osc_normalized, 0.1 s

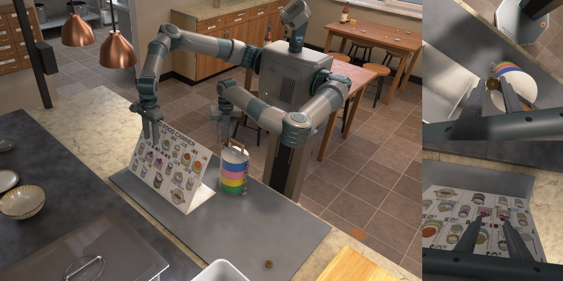R 704 -259 250, 0 0 -100, 1 -100 0, 49. L 472 -41 244, 0 1 -100, -70 71 1, 33. Base. Camera 1393 709 1102, -60 -54 -59, -69 72 4

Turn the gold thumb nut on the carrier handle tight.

[0.000, 0.000, 0.000, 0.000, 0.000, 0.000, 0.24, 0.002, 0.004, 0.000, -0.004, -0.013, 0.330, 0.49, 0.000, 0.000, 0.000]
